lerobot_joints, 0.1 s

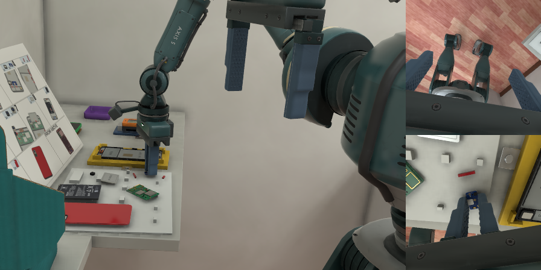R joints -27 144 -36 116 -25 23 -21, 291 -483 23, 0 0 -100, -6 -100 0, 15. L joints 127 16 -89 94 -53 98 -99, 353 7 322, 0 0 -100, 0 -100 0, 110. Torso joints 395. Camera 626 395 421, -44 -84 -31, -89 44 8
{"right_j1.pos": -26.6, "right_j2.pos": 144.0, "right_j3.pos": -35.6, "right_j4.pos": 116.4, "right_j5.pos": -25.2, "right_j6.pos": 22.7, "right_j7.pos": -21.3, "right_grip.pos": 14, "left_j1.pos": 127.3, "left_j2.pos": 16.3, "left_j3.pos": -88.7, "left_j4.pos": 94.1, "left_j5.pos": -53.1, "left_j6.pos": 98.3, "left_j7.pos": -98.9, "left_grip.pos": 100, "t1.pos": 395.4}

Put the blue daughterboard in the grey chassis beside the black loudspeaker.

{"right_j1.pos": -16.7, "right_j2.pos": 140.5, "right_j3.pos": -38.3, "right_j4.pos": 116.3, "right_j5.pos": -36.8, "right_j6.pos": 29.8, "right_j7.pos": -25.7, "right_grip.pos": 11, "left_j1.pos": 127.4, "left_j2.pos": 16.2, "left_j3.pos": -88.7, "left_j4.pos": 94.0, "left_j5.pos": -53.0, "left_j6.pos": 98.3, "left_j7.pos": -98.9, "left_grip.pos": 100, "t1.pos": 395.3}
